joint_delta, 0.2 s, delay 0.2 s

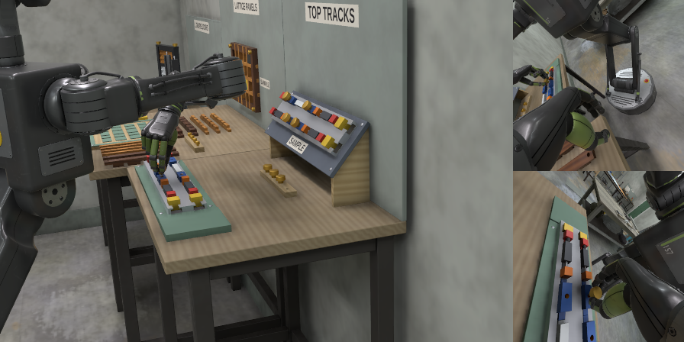R joints 93 22 -101 91 129 -105 -136, 344 -87 73, -16 11 -98, -91 -41 10, 17, tips 15 31 124, 23 62 125, 6 63 125, -10 44 55, -22 42 50. L joints 87 62 -91 86 124 -97 -106, 403 321 66, 0 0 -100, 66 75 0, 30, tips 15 -24 124, 24 -69 125, 6 -70 125, -10 -40 66, -21 -39 60. Torso joints 384. Base. Camera -781 -1276 516, 75 59 -28, 60 -80 -6

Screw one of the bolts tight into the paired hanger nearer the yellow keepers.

R494500498496496505505485t501518494i499494498m500490496r500499501l500500500 Lt500500500i500500500m500500500r500500500l500500500 B500500500
